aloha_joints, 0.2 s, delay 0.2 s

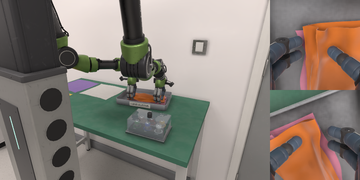R joints -14 10 74 -13 -45 -160, 576 -113 35, 0 0 -100, -100 0 0, 37, tips 0 -28 146, 12 26 147, -12 26 147. L joints -25 7 78 -30 -55 -129, 529 63 34, 0 0 -100, 97 25 0, 36, tips 0 27 145, 12 -26 146, -12 -26 146. Torso joints 758. Base. Camera -346 -539 469, 78 52 -35, 55 -83 0
[-0.436, 0.114, 1.353, -0.527, -0.961, -2.256, 0.29, 0.000, 0.027, 0.145, 0.012, -0.026, 0.146, -0.012, -0.026, 0.146, -0.252, 0.170, 1.284, -0.229, -0.783, -2.789, 0.29, 0.000, -0.028, 0.146, 0.012, 0.026, 0.147, -0.012, 0.026, 0.147, 0.758, 0.000, 0.000, 0.000]

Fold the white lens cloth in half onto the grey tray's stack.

[-0.396, 0.106, 1.518, -0.432, -1.061, -2.436, 0.30, 0.000, 0.028, 0.145, 0.012, -0.027, 0.146, -0.012, -0.027, 0.146, -0.263, 0.185, 1.420, -0.195, -0.927, -2.842, 0.30, 0.000, -0.029, 0.146, 0.012, 0.027, 0.147, -0.012, 0.027, 0.146, 0.758, 0.000, 0.000, 0.000]
